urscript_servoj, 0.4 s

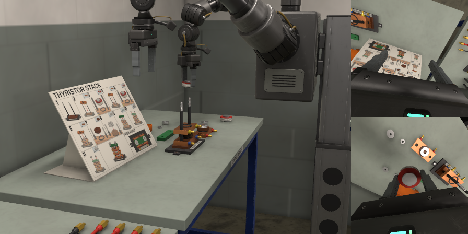R joints 120 32 -118 117 -68 17 122, 474 -235 211, 0 0 -100, -76 65 1, 55. L joints 143 39 -130 118 -70 34 161, 449 311 328, 0 0 -100, 0 100 0, 110. Torso joints 747. Base. Camera -77 1574 487, 31 -92 -22, -95 -32 0
servoj([2.0908, 0.5621, -2.0679, 2.0439, -1.1890, 0.3003, 2.1315]) # right
rq_move(128) # right
servoj([2.5031, 0.6808, -2.2611, 2.0585, -1.2221, 0.5904, 2.8044]) # left
rq_move(0) # left
set_torso([0.747])
set_base([0.000, 0.000, 0.0000])

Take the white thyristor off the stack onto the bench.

servoj([1.9919, 0.7268, -2.1518, 1.9277, -1.1920, 0.1925, 1.8487]) # right
rq_move(151) # right
servoj([2.5020, 0.6820, -2.2616, 2.0607, -1.2213, 0.5877, 2.8056]) # left
set_torso([0.749])
set_base([0.000, 0.000, -0.0001])
